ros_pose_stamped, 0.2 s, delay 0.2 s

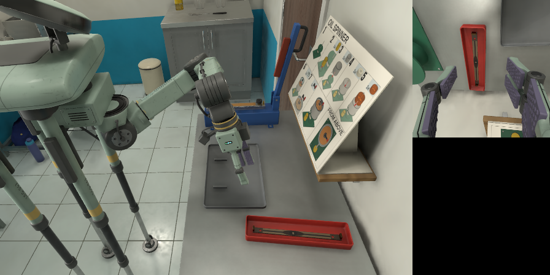R 635 -251 220, 28 -17 -94, 20 97 -12, 70. Base. Camera 554 -779 778, -2 77 -63, 100 -4 -8
pose: {position: {x: 0.6354, y: -0.2511, z: 0.2204}, orientation: {x: 0.088, y: 0.982, z: -0.075, w: 0.150}}
gripper: {position: 0.0696}
base: {forward: 0.0000, left: 0.0000, turn_left: 0.000}

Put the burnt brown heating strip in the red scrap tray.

finished: true
